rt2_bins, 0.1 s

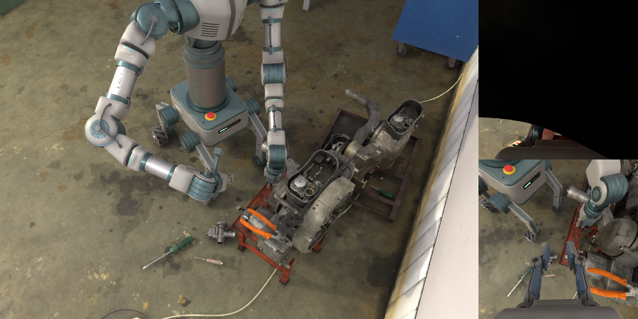R 457 -228 524, -34 59 -73, 80 60 11, 29. L 472 -4 270, 0 1 -100, 88 48 0, 13. Base. Camera 1030 -595 1575, -47 35 -81, 60 80 0

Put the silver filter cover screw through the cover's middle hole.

0 128 128 128 128 128 128 177 128 128 125 126 127 129 220 128 128 128
